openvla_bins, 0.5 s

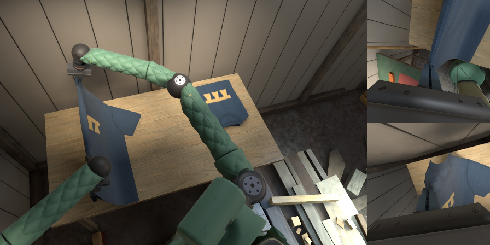R -569 -215 1433, -37 57 73, 88 -3 47, 4. L -388 284 1136, -37 57 73, 88 -4 47, 3. Base. Camera 1430, 5 -52 -85

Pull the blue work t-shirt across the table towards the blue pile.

117 110 92 120 106 141 1 118 111 92 121 105 142 0 128 128 128
